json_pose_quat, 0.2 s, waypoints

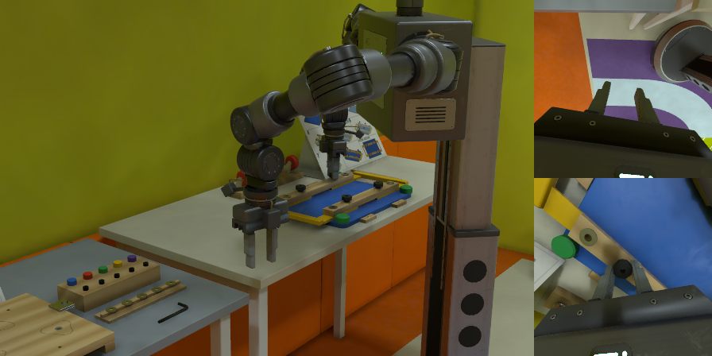R 115 -546 59, 0 0 -100, -17 98 0, 31. L 450 361 143, 0 0 -100, -85 -53 0, 43. Base. Camera 602 1794 727, -11 -96 -28, -99 12 0
{"right": {"position": [0.115, -0.546, 0.059], "rotation": [0.002, -0.087, 0.996, -0.001], "gripper": 0.031}, "left": {"position": [0.450, 0.361, 0.143], "rotation": [0.003, -0.874, 0.486, 0.000], "gripper": 0.043}, "base": [0.000, 0.000, 0.000]}

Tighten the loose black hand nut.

{"right": {"position": [0.114, -0.545, 0.060], "rotation": [0.002, 0.196, 0.981, -0.001], "gripper": 0.021}}
